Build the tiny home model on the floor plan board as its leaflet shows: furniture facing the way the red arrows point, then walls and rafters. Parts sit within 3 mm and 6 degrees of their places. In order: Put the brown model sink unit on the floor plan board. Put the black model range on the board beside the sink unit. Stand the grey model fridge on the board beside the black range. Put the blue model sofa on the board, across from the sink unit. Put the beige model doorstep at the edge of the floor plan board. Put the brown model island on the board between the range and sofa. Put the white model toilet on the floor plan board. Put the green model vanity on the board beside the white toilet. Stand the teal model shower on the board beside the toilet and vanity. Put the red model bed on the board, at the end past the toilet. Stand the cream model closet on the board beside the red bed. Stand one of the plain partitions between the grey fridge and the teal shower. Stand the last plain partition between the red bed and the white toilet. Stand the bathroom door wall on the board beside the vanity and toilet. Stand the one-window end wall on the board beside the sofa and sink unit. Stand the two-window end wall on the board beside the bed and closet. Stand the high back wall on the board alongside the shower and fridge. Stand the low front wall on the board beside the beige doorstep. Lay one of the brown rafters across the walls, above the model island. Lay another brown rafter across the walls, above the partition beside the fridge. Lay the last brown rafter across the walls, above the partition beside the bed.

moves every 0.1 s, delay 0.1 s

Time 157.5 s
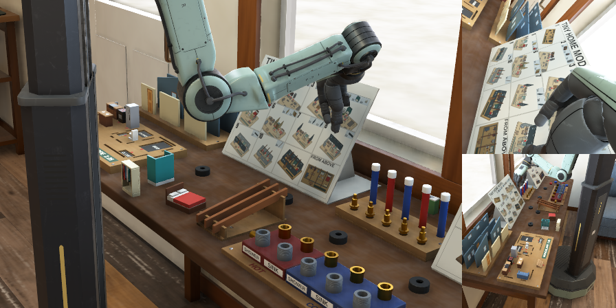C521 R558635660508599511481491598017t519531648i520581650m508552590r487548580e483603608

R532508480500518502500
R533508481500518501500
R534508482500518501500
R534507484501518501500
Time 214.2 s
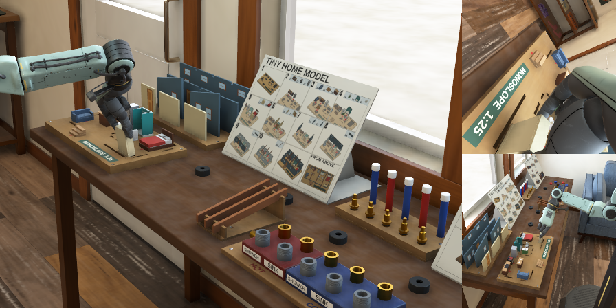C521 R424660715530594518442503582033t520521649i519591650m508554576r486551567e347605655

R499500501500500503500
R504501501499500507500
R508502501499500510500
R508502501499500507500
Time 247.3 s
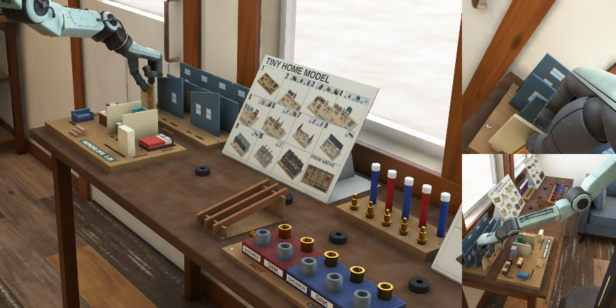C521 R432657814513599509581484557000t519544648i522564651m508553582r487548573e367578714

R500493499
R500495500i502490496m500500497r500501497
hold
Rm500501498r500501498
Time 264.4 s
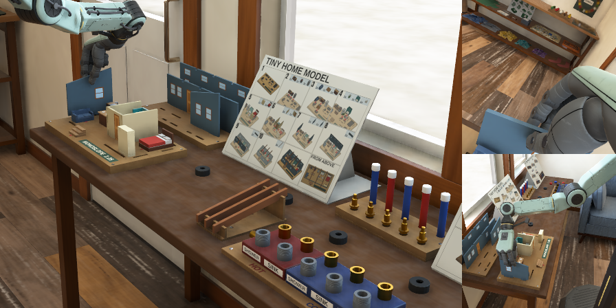C521 R389648798477597496442490581001t520546648i530567650m508566649r487551568e377577709

R500502500t500514495m499492496r500501500
R500502500
R500503499
hold
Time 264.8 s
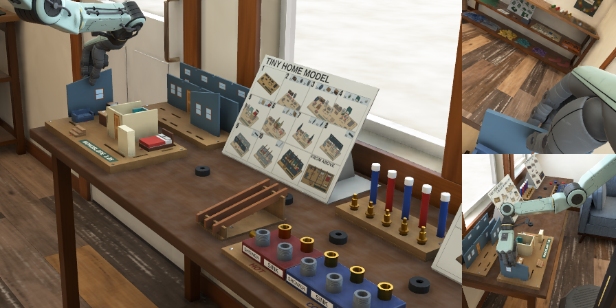C521 R390649798478597496442490581001t519546648i530567650m508566649r487551568e377577710

hold
hold
hold
R500501500
R500503500
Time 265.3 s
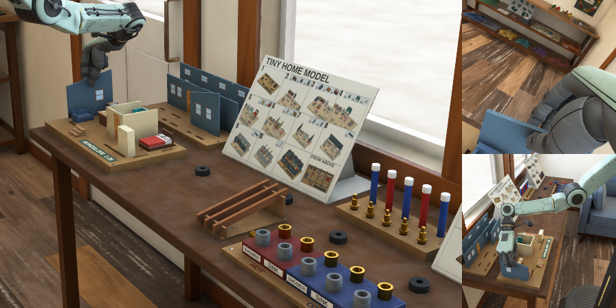C521 R389649797478597496442490581001t519546648i530567650m507566649r487552568e377577710

R500503500
R500503500t501511497i499495498m500494498
Rt500504499i500498499m500498499
Rt500499500i500501500m500501500
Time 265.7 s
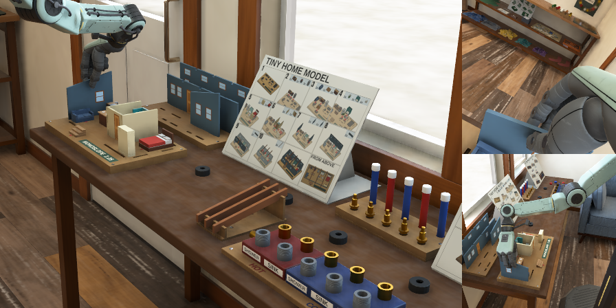C521 R390651797478597496442490581001t519546648i530567650m508566649r487552568e377576710

hold
Rt500499500i500501500m500501500
Ri500501500m500501500
Rt500497500i500503500m500503500
Rt500494500i500505500m500505500r500499503
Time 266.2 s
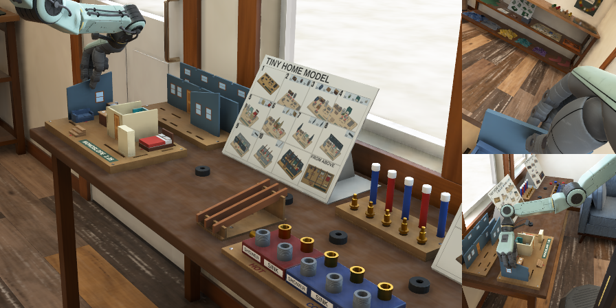C521 R390651798478597496442490581006t519544649i530569650m508568650r487552568e377576710

Rr500499506
Rt500497500m500503500r500499506
Rr500499507
Rr500499506
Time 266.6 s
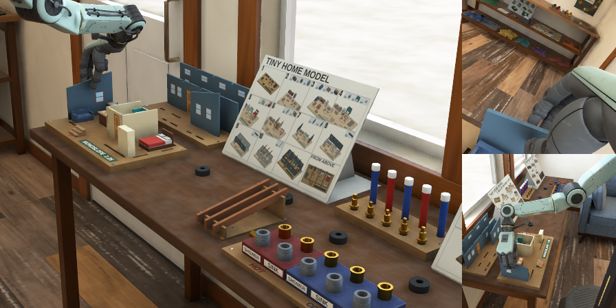C521 R390651798478597496442490581015t519539649i530573650m508573650r487550574e377576710

Rr500498505
R500495500
R500489500
R499482500
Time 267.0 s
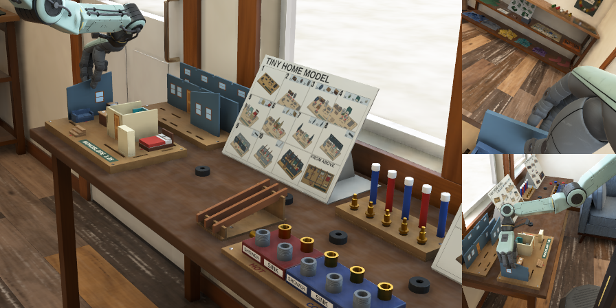C521 R390649798478597496442490581016t519539649i530574650m508573650r487548579e377576710

R499477500
R500480499
R500487499
R500493500
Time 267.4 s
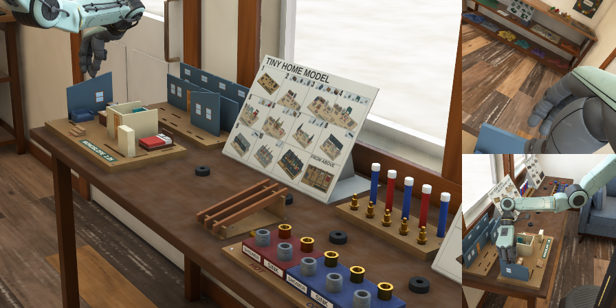C521 R389641797478597496442490581016t519539649i530574650m508573650r487548580e375579708

hold
R500500500
hold
R501500499t500499500i500501500m500502500
R505500498500502500500
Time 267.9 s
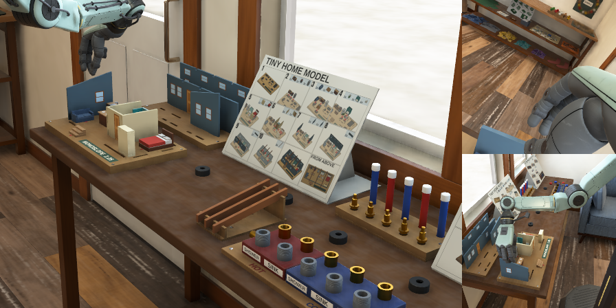C521 R389640798478597496442490581016t519539649i530574650m508573650r487548580e375579708

R511499496501506499500
R520499493502510498500
R527499490502514497500
R531499489502517496500
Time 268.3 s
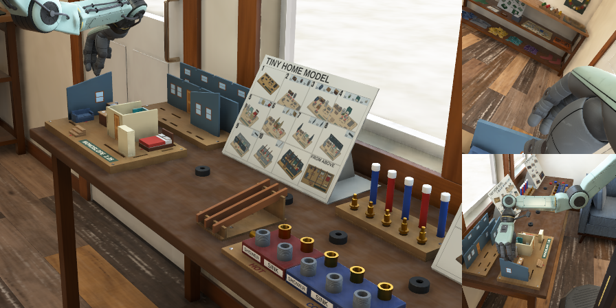C521 R395640796479598499449490585018t519538649i530574650m508575650r487548580e376581704

R533500488502518496500
R534500488502518495500
R534499488502518495500
R534499489501518495500
